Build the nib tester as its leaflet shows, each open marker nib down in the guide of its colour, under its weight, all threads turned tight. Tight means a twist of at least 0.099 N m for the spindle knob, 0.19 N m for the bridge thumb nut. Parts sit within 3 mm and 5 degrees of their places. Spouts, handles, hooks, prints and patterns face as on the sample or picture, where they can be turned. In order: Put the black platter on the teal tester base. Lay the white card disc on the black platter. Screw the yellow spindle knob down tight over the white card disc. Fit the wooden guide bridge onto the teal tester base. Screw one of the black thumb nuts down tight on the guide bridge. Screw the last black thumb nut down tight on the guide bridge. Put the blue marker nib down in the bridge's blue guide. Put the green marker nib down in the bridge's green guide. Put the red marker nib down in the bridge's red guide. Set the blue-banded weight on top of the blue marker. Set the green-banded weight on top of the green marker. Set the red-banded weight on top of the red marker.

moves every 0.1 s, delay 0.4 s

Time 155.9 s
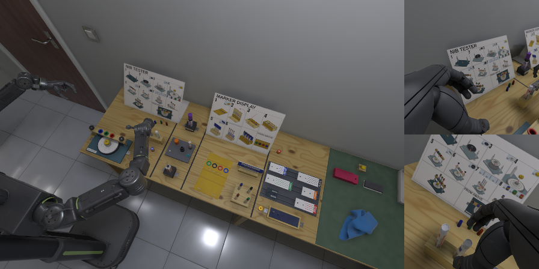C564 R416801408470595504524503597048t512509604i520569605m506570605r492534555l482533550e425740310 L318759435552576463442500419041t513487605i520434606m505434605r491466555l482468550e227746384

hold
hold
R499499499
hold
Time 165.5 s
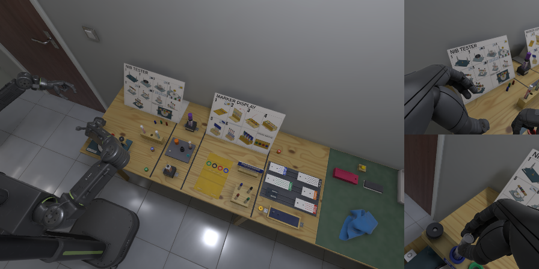C564 R341806411465594503510500599009t513525605i520546606m505547605r492535548l482535543e403736336 L318759435552576462442500419041t513487605i520434606m505434605r491466555l482468550e227746384

Ri500501500m500501500
R501497499500500500500t500499500i500502500m500502500
R502494498t500498500i500503500m500503500
R504488498t500497500i500503500m500503500
R510479497t500492500i500511500m500510500r500500502l500499501
R518472497500501500500t500488500i500516500m500515500r500500503l500500503
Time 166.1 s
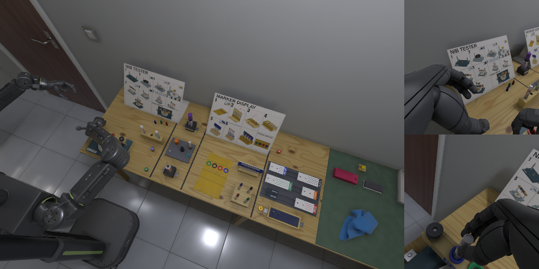C564 R341806411465594503510501600012t513524605i520548606m505548606r492535548l482535543e403735336 L318759435552576462442500419041t513487605i520434606m505434605r491466555l482468550e227746384

R534476496501502501500t500485500i500518500m500518500r500499503l500499503
R549487494501504502500t500491500r500498503e525492475
R561497493501505504500t500497499i500506499r500498503l501498503e529498470
R567502493501506504500e528501469
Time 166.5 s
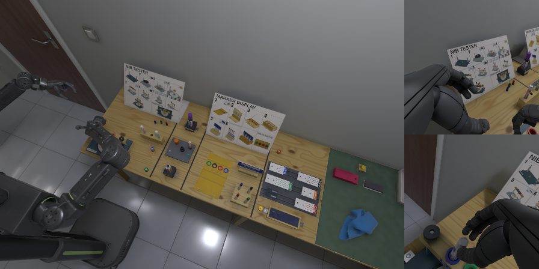C564 R344800411465594503510500599028t513517605i520557606m506557606r492535550l482534544e405732334 L318759435552576462442500419041t513487605i520434606m505434605r491466555l482468550e227746384

R569504493501506504500t500501500r500500502
R569505493501506503500l500500502
R569505493501506503500
R568504493501506503500r500501501
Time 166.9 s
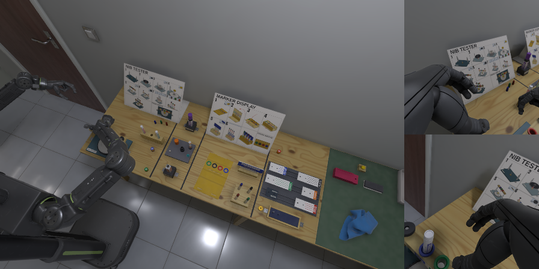C564 R362797409462592506515500599048t513509604i520569605m506570606r492533553l482533548e414730324 L318759435552576462442500419041t513487605i520434606m505434605r491466555l482468550e227746384

R568504493501506503500
R568504493501505503500
R568505493501505503500e512521479
R568504493501505503500e509521484
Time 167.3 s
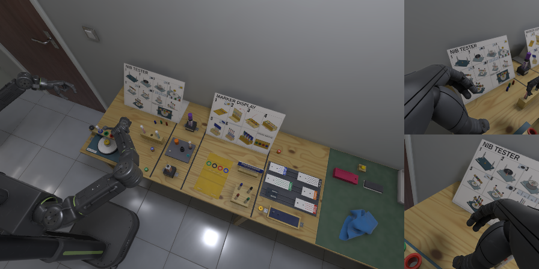C564 R385799407459591510522499598048t513509605i520569605m506570606r492533554l482533550e422733314 L318759435552576462442500419041t513487605i520434606m505434605r491466555l482468550e227746384

R568504494501506503500
R566504494501506503500
R559503494501505503500
R550503494501504502500
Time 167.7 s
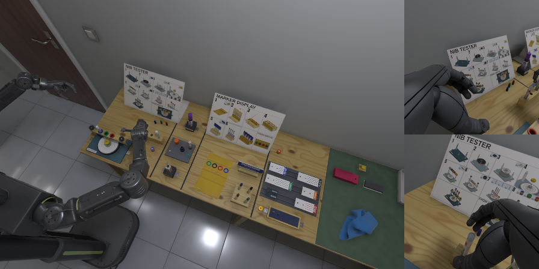C564 R408801405456589513528500596048t513509605i520569605m506570606r492534555l482533550e427739305 L318759435552576462442500419041t513487605i520434606m505434605r491466555l482468550e227746384

R537502495501503502500
R525501497
R513500498
hold
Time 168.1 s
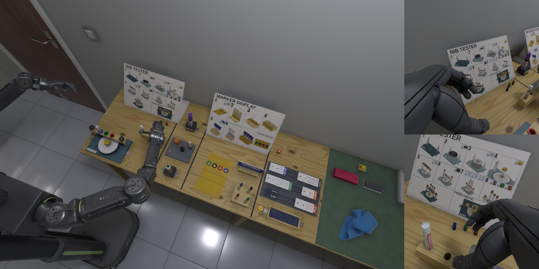C564 R428802404454587516534500594048t513509605i520569605m506570606r492534555l482533550e428746302 L318759435552577463442500419041t513487605i520434606m505434605r491466555l482468550e227746384

hold
hold
hold
hold
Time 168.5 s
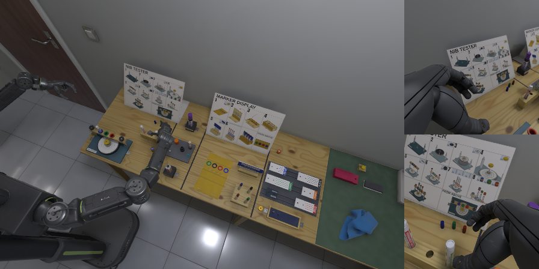C564 R435802403453586518535500594048t513509605i520569605m506570606r492534555l482533550e428749303 L318759435552577462442500419041t513487605i520434606m505434605r491466555l482468550e227746384

R498499500
hold
hold
R498498499
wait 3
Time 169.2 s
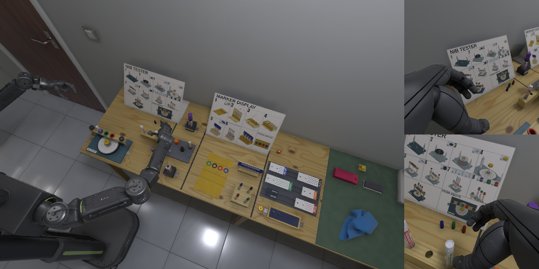C564 R435802403453587518535500594048t513509605i520569605m506570606r492534555l482533550e428749303 L318759435552576462442500419041t513487605i520434606m505434605r491466555l482468550e227746384

R496505500500501500500t500503500i500497501m500497500
R493511500t500505500i500495501m500494500
R489516501i500495500
R488518502t500504500i500494500m500494500e496504506
R488518502t500504500i500493500m500494500
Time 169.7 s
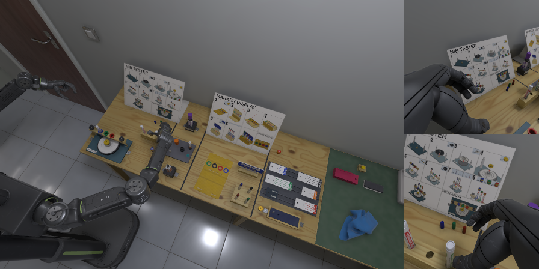C564 R435802403453587518535500594048t513509605i520569605m506570606r492534555l482533550e428749303 L318759435552576462442500419041t513487605i520434606m505434605r491466555l482468550e227746384

R489517502t500504500i500494500m500494500
R491514501t500504500i500493500m500494500
R493510501t500505500i500493500m500494500
R495506500t500505500i500494500m500494500
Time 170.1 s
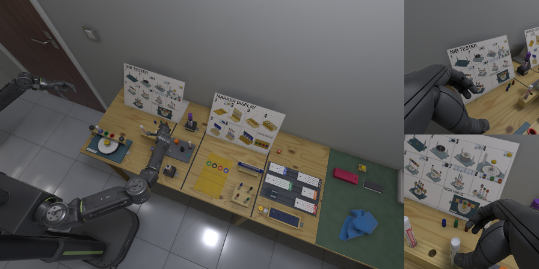C564 R432807404453587518536500593036t513514605i520563606m506563606r492534555l482533550e427750304 L318759435552576462442500419041t513487605i520434606m505434605r491466555l482468550e227746384

Rt500505500i500493500m500494500
Rt500505500i500493500m500494500
Rt500505500i500493500m500494500
Rt500506499i500493499m500494499
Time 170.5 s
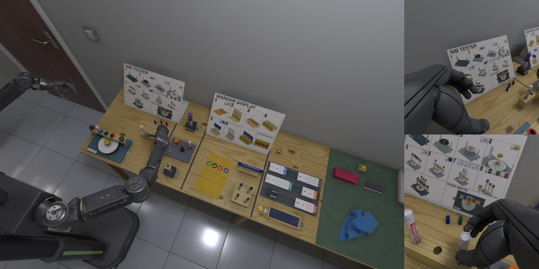C564 R429812405453587518536500593023t513519605i520554606m505556606r492534555l482533550e427752305 L318759435552576462442500419041t513487605i520434606m505434605r491466555l482468550e227746384

Rt500501499i499494499m500494499
Rt500505499i499497499m500498499
Rt501510498i498496498m499496498r500500498l500500498
Rm499497498
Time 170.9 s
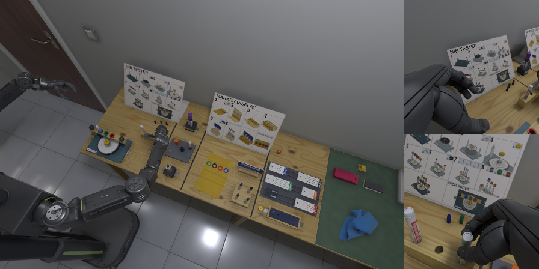C564 R429813405453587518536500593012t513524605i521547606m506549606r492534555l482533550e426752305 L318759435552576462442500419041t513487605i520434606m505434605r491466555l482468550e227746384

Ri499495498m499496498r500500497
Rl501500498
Rr499500498
Rr499500498l501500498
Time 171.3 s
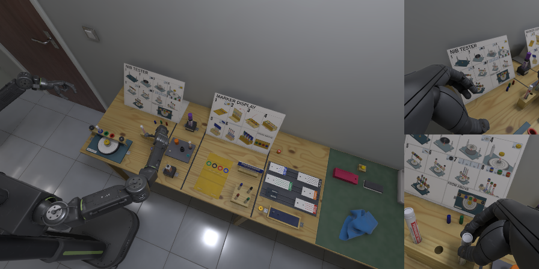C564 R429813405453587518536500593009t513525605i520546606m505548606r492534554l482533549e427752305 L318759435552576462442500419041t513487605i520434606m505434605r491466555l482468550e227746384

Rt500508498r500500498l500500498
R499496499t500507498i499496499m500497499r500501498
R499491499l500501499
R500482499
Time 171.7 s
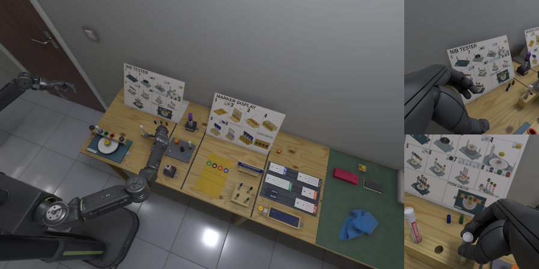C564 R429813405453587518536500593009t513525605i521546606m505548606r492534551l483533547e426752305 L318759435552576462442500419041t513487605i520434606m505434605r491466555l482468550e227746384

R499471499
R499461499
R498455499
R489457499
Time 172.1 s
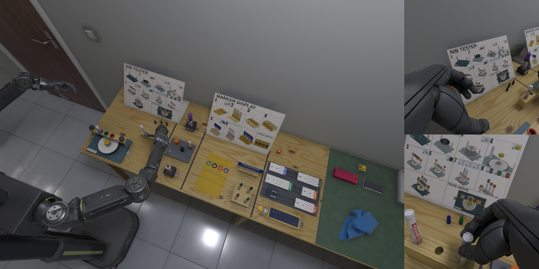C564 R429811405453586518536500593009t512525605i521546606m505548606r492535550l482534545e427751305 L318759435552576462442500419041t513487605i520434606m505434605r491466555l482468550e227746384

R471464499e501475497
R453472499e500473498
R440476499t502508498m500496498e497469503
R433478499i498495498m500495498e494469508
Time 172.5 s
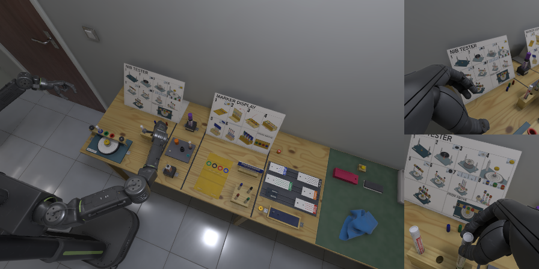C564 R428797405453587518536500593009t512525605i521546606m505548606r492535549l482534545e428744303 L318759435552576462442500419041t513487605i520434606m505434605r491466555l482468550e227746384

R431479500t502509498e491469512
R430480500r500501499l500501499e489472515
R430482500
R429484499
